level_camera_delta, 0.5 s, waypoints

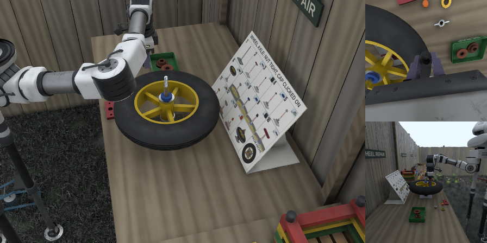R -125 833 1112, 0 100 1, -24 -1 97, 25. Base. Camera 1823, 0 71 70, 100 -1 0

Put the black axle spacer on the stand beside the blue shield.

R571401350500500500476 B500500500
